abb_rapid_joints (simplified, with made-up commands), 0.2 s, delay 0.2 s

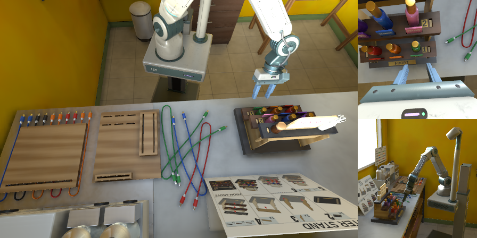R joints -54 27 20 108 -40 42 85, 295 474 138, 34 10 -94, 28 -96 0, 48. Torso joints 502. Base. Camera 740 193 740, -39 -8 -92, -21 98 1
MoveAbsJ [-54.4,26.8,20.3,107.6,-40.5,42.1,85.2], v10, fine, tool0;
g_MoveTo 48.0;
Set_torso [501.9];
Set_base [0.0,0.0,0.0];

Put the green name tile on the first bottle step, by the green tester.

MoveAbsJ [-58.7,21.0,22.1,113.0,-38.6,44.3,90.2], v150, fine, tool0;
